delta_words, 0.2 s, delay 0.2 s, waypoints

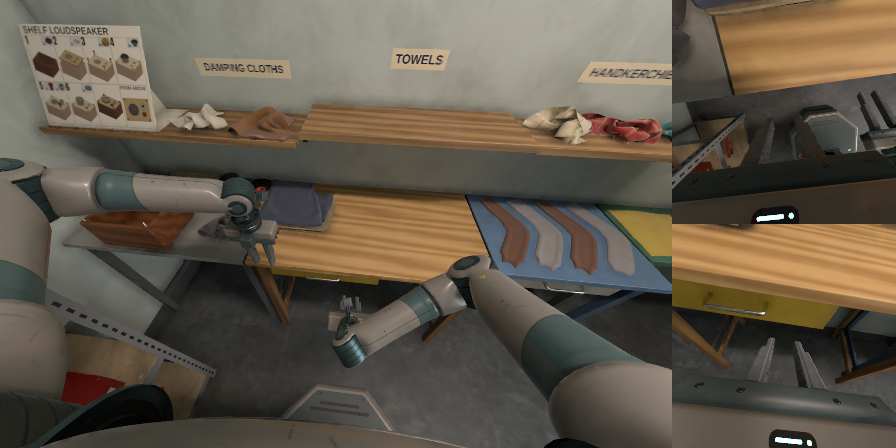R 52 783 338, 7 67 74, 99 0 -10, 35. L -222 595 387, 0 100 0, 99 0 -10, 38. Base. Camera 1487, 0 74 67, 100 0 0

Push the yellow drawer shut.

R right 10 up 19 near 33 tipnear 5 open 15 L right 0 B500500500
